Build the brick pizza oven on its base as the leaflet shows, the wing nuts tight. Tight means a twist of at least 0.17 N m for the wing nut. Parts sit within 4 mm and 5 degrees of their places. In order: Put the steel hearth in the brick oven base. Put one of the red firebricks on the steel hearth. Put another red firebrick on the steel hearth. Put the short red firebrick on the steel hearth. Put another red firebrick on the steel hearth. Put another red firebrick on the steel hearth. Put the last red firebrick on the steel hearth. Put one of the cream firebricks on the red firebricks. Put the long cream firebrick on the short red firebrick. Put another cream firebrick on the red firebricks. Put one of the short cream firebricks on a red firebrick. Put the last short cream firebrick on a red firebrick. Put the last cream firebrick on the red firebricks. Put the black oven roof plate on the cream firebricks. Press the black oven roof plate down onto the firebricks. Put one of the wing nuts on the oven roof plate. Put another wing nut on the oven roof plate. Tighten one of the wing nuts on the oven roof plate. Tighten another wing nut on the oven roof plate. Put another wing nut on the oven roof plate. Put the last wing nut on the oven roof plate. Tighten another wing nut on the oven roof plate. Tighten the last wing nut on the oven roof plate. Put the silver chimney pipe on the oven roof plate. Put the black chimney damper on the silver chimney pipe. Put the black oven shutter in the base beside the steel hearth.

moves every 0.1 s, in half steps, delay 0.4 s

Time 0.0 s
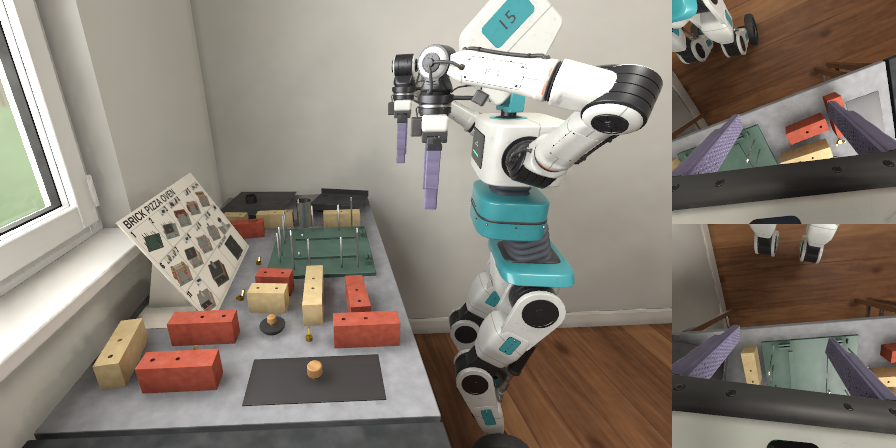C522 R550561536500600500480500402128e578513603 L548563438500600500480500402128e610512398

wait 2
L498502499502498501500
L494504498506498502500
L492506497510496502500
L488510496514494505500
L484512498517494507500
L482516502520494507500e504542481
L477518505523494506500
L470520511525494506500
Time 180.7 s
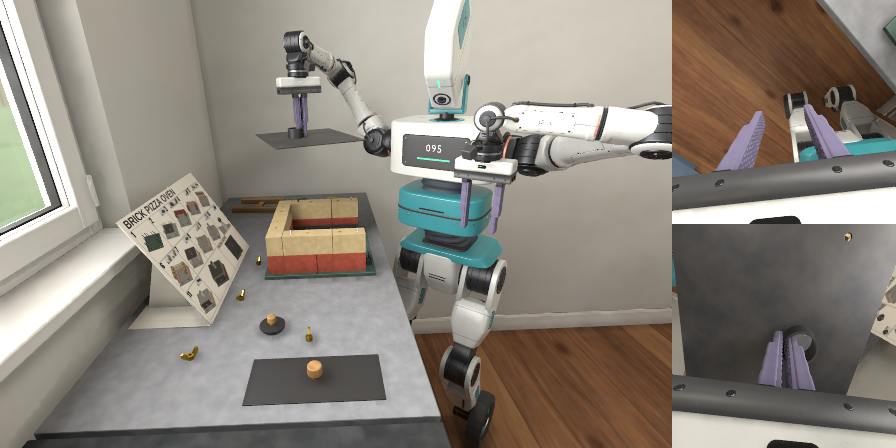C522 R471543545500600500407500463006e504497609 L585591458501600500421500562059e651529422

R504486498 L504500501 B500500558
L504500501 B500500565
B500500571
B500500574
R504486501 B500500575
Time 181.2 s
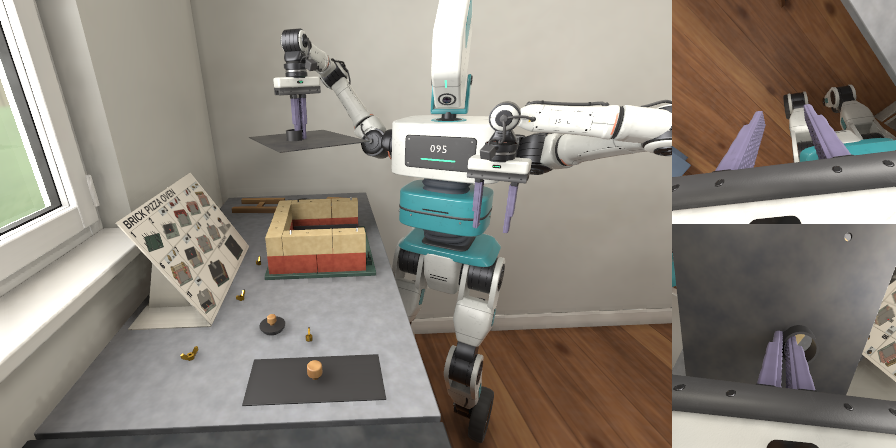C522 R471543531500600500412500452006e496497599 L595591458501600500415501552059e664529429

B500500574
B500500571
B500500565
R503488502500500497500 B500500558
B500500549
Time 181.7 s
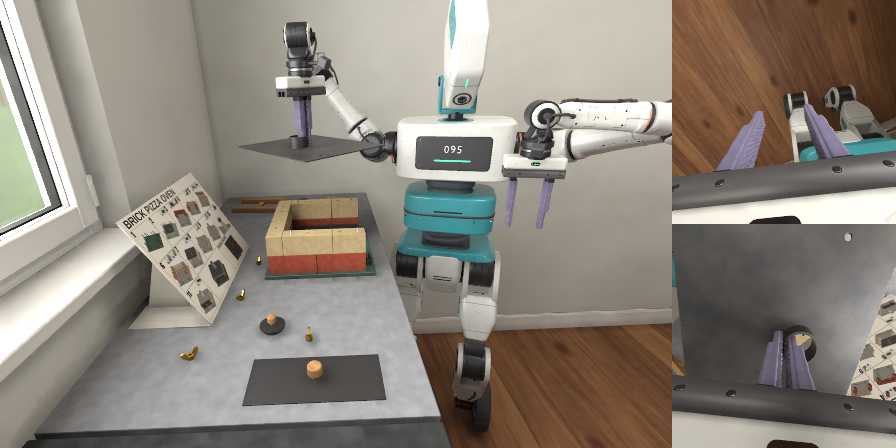C522 R478543499500600500428500430006e484496571 L617591462501600500404500527059e691529453

R502486504 B500500539
B500500528
R499486504 B500500515
L500500500 B502500504
R499488504 B511500500
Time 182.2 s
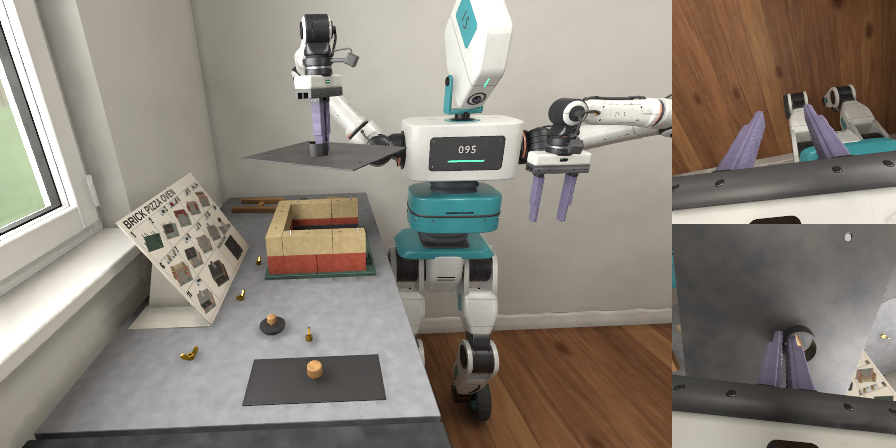C522 R491543473501600500447500415006e479497544 L635591470500600501400500504059e709529479

B523500500
B536500500
B546500500
B554500500
B559500500
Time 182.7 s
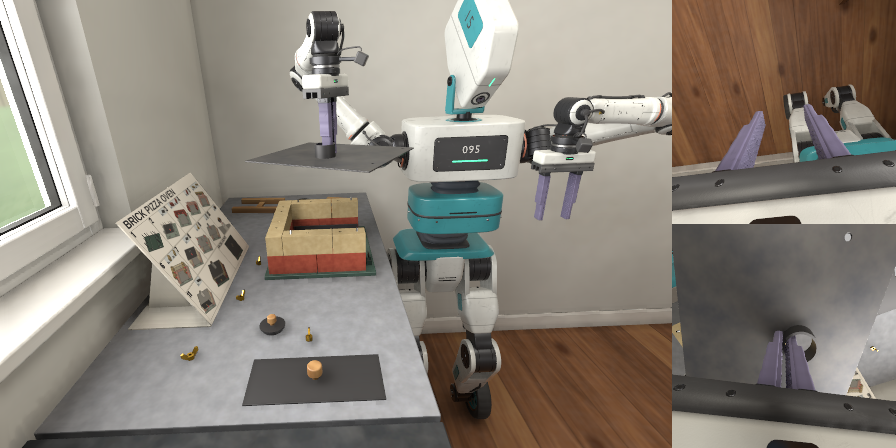C522 R494542467501600499452500412006e479497537 L638590471500600500400500498059e712529484

B562500499
R503486502502500501500 B562500499
B559500500
B554500500
B546500500
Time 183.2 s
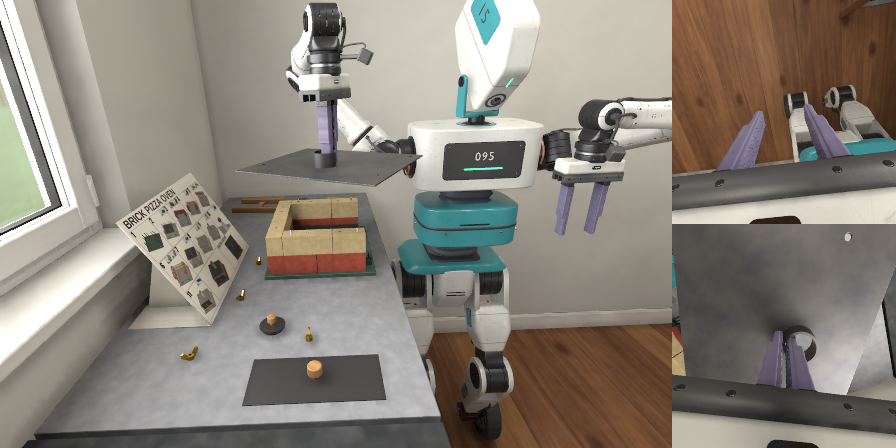C522 R495543441501600500452500413006e480497511 L639591445500600500400501498059e712529458

B535500500
B523500500
B511500500
B502500497
B500500490
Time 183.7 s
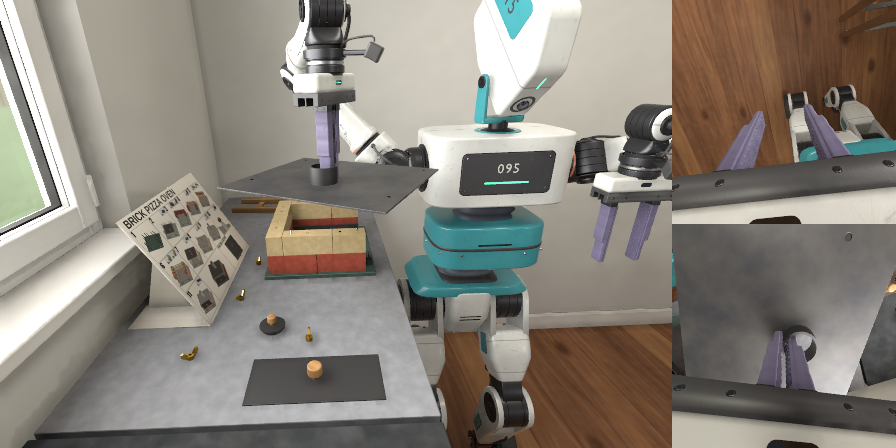C522 R496543409500600500451500413006e480497480 L639591413500600501400500499059e713529426

R502486504 B501500480
B502500471
R502488501 B503500462
R501486506 B503500454
B504500447
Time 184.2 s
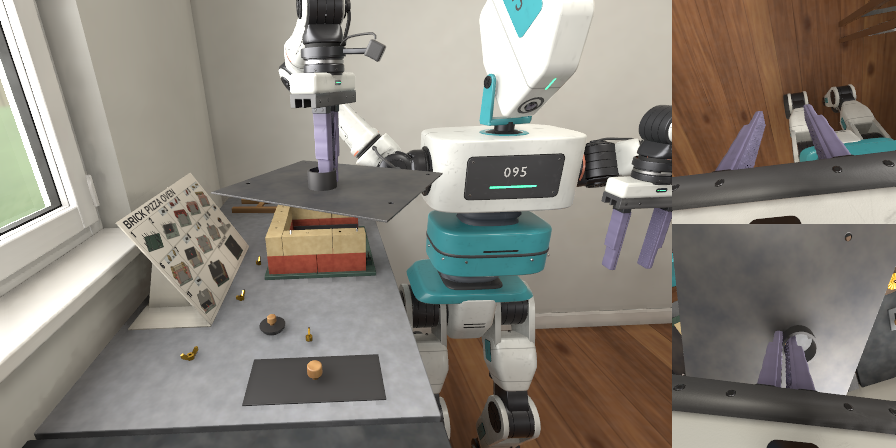C522 R495542405500600500450500413006e481497475 L639591406500600501400500500059e712529419

L500500500 B504500441
L500500500 B504500434
B504499429
R502486504503500500500 B505499426
B505500423
